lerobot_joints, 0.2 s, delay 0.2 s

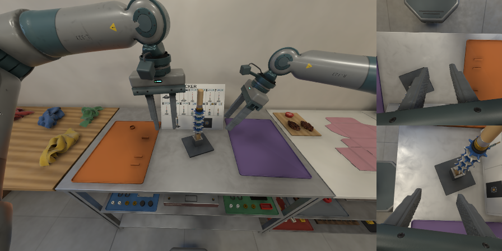R joints 111 49 -99 110 -65 69 -24, 571 -158 258, 6 42 -91, 99 -12 0, 74. L joints 115 29 -85 116 -63 95 -81, 460 83 325, 0 0 -100, -16 99 0, 44. Torso joints 703. Base. Head 1 40. Camera 141 1 588, 77 2 -64, 2 -100 0
{"right_j1.pos": 110.9, "right_j2.pos": 48.9, "right_j3.pos": -98.6, "right_j4.pos": 110.0, "right_j5.pos": -65.1, "right_j6.pos": 69.0, "right_j7.pos": -24.3, "right_grip.pos": 58, "left_j1.pos": 115.2, "left_j2.pos": 28.8, "left_j3.pos": -84.6, "left_j4.pos": 116.1, "left_j5.pos": -62.8, "left_j6.pos": 95.4, "left_j7.pos": -80.9, "left_grip.pos": 34, "t1.pos": 703.3, "forward.pos": 0.0, "left.pos": 0.0, "turn_left.pos": 0.0, "pan.pos": 1.4, "tilt.pos": 39.6}

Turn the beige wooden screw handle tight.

{"done": true}
